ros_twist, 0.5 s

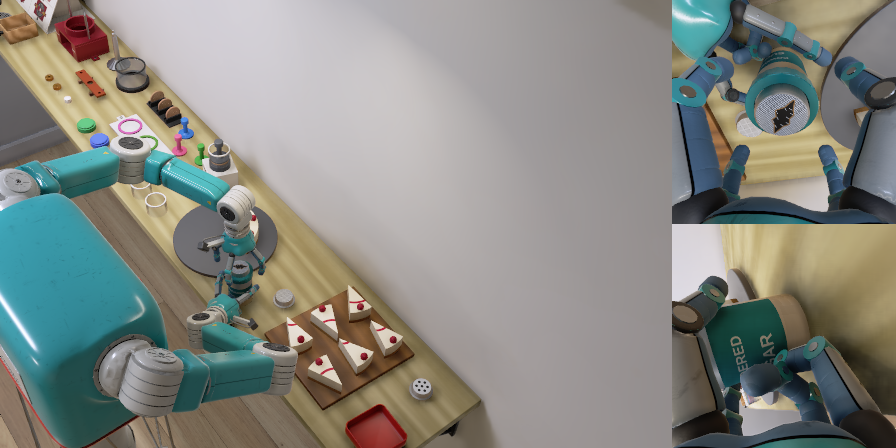R 442 63 19, 76 45 -47, -64 45 -62, 30, tips 0 -62 123, -14 0 91, 0 -19 72, -74 0 123. L 461 74 128, 1 0 -100, -52 85 0, 102, tips 0 58 123, 58 0 123, 0 -58 123, -58 0 123. Camera -253 -1000 1626, 48 50 -72, 76 -64 6

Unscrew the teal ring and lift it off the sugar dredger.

right_twist: {linear: {x: 0.001, y: -0.003, z: 0.000}, angular: {x: 0.00, y: 0.00, z: 0.00}}
right_gripper: {position: 0.032}
right_thumb: {thumb_x: 0.000, thumb_y: -0.002, thumb_z: 0.000}
right_index: {index_x: 0.000, index_y: 0.000, index_z: 0.000}
right_middle: {middle_x: 0.000, middle_y: 0.000, middle_z: 0.000}
right_ring: {ring_x: 0.000, ring_y: 0.000, ring_z: 0.000}
left_twist: {linear: {x: -0.004, y: -0.003, z: -0.027}, angular: {x: 0.00, y: 0.00, z: 0.03}}
left_gripper: {position: 0.103}
left_thumb: {thumb_x: 0.000, thumb_y: 0.000, thumb_z: 0.000}
left_index: {index_x: 0.000, index_y: 0.000, index_z: 0.000}
left_middle: {middle_x: 0.000, middle_y: 0.000, middle_z: 0.000}
left_ring: {ring_x: 0.000, ring_y: 0.000, ring_z: 0.000}
